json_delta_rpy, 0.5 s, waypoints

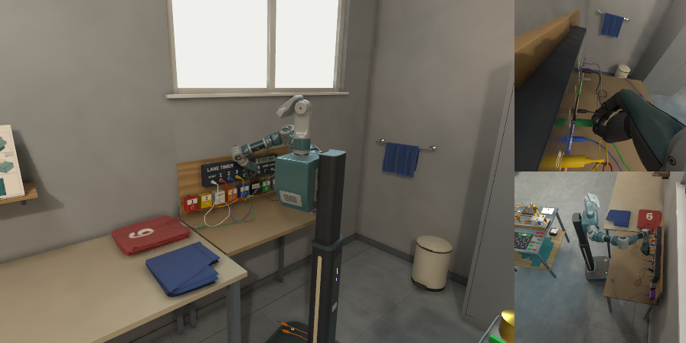R 595 -310 1012, 34 -23 -91, -54 -84 1, 0, tips 14 37 125, 24 52 126, 6 52 126, -10 40 66, -21 39 59. Base. Camera -601 1144 1556, 59 -76 -26, -79 -61 0

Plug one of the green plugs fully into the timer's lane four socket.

{"arm": {"position": {"x": 19.3, "y": -2.3, "z": 0.4}, "rotation": {"roll": 0.3, "pitch": -0.7, "yaw": 0.2}, "thumb": {"thumb_x": 1.5, "thumb_y": 9.5, "thumb_z": -2.6}, "index": {"index_x": -1.2, "index_y": -6.2, "index_z": -2.0}, "middle": {"middle_x": -0.7, "middle_y": -4.8, "middle_z": -2.1}, "ring": {"ring_x": 0.0, "ring_y": 0.0, "ring_z": -1.0}, "little": {"little_x": 0.0, "little_y": 0.9, "little_z": -2.0}}, "base": {"forward": -0.1, "left": 0.0, "turn_left": 0.0}}
